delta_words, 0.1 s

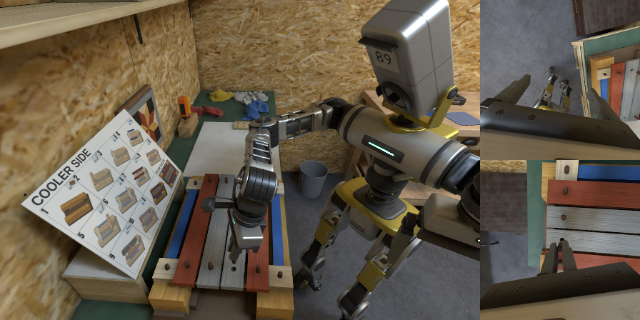R -22 513 327, -26 97 -6, -21 0 98, 10. L 289 348 183, 0 100 0, -86 1 51, 110. Base. Camera 737, -1 60 80, 100 1 0

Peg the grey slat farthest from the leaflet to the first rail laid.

R left 1 down 6 away 1 tipaway 0 close 10 B500500500
